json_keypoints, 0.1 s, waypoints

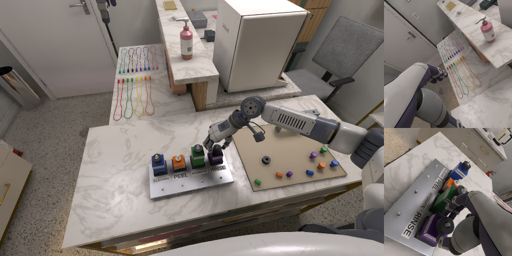R 464 -191 109, 0 0 -100, 1 100 0, 38, tips 15 21 124, 24 73 125, 6 73 125, -10 40 65, -22 40 58. L 619 80 560, 0 0 -100, -100 0 0, 96, tips 15 12 123, 21 -106 124, 4 -106 125, -13 -107 122, -28 -104 102. Base. Camera 124 -16 688, 62 -13 -77, -20 -98 0
{"right": {"points": [464.0, -190.9, 229.0, 464.1, -220.0, 109.1, 464.8, -162.5, 108.9], "thumb": [15.0, 20.7, 124.2], "index": [24.0, 73.3, 125.1], "middle": [6.2, 73.1, 125.2], "ring": [-9.8, 40.2, 64.6], "little": [-21.8, 39.5, 57.6]}, "left": {"points": [619.2, 79.9, 680.0, 561.3, 80.0, 560.0, 677.3, 80.0, 560.0], "thumb": [15.1, 12.0, 123.1], "index": [21.1, -105.7, 124.2], "middle": [4.0, -106.2, 125.3], "ring": [-12.5, -106.9, 121.5], "little": [-28.1, -104.4, 102.2]}, "base": [0.0, 0.0, 0.000]}

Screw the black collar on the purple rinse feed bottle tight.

{"right": {"points": [464.3, -189.2, 229.0, 478.0, -214.8, 109.1, 451.7, -163.8, 108.9], "thumb": [15.2, 20.5, 124.2], "index": [24.3, 72.8, 125.1], "middle": [6.2, 72.4, 125.1], "ring": [-9.8, 40.0, 65.2], "little": [-20.8, 39.5, 59.6]}, "left": {"points": [619.4, 80.0, 679.9, 561.4, 79.9, 559.9, 677.4, 80.0, 560.0]}, "base": [0.1, -0.6, 0.000]}
